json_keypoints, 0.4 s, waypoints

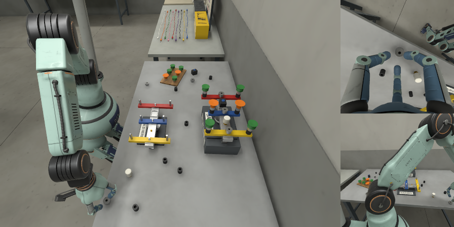R 170 -487 65, 1 0 -100, 5 100 0, 34, tips 0 -26 147, 22 13 146, -22 13 146. Base. Camera 451 -675 723, -8 68 -73, 100 8 -3
{"arm": {"points": [168.8, -487.1, 185.2, 168.3, -514.6, 65.3, 170.9, -460.2, 65.2], "thumb": [0.0, -25.6, 146.8], "index": [21.7, 12.7, 146.1], "middle": [-21.6, 12.7, 146.4]}, "base": [0.0, 0.0, 0.000]}

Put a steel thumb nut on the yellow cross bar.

{"arm": {"points": [167.3, -481.3, 150.6, 166.8, -508.9, 30.7, 169.4, -454.4, 30.5], "thumb": [0.0, -24.6, 146.8], "index": [21.9, 12.9, 146.2], "middle": [-21.8, 13.0, 146.5]}, "base": [0.1, 0.0, 0.000]}
